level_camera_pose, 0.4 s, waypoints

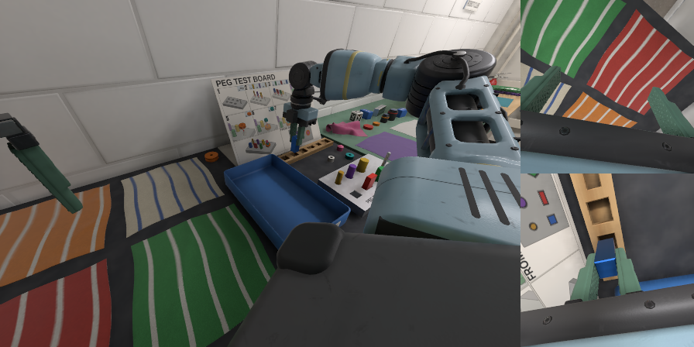R 129 296 588, 0 100 1, 58 1 -81, 21. L -231 131 80, 0 100 0, -58 0 -81, 110. Base. Head -54 37. Camera 370, 0 60 80, 100 0 0
R532574397500600501558501419021 L442533270500600500442500419110 B500500500 E500500

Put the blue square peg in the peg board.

R533563396500600501558500419000 E501500
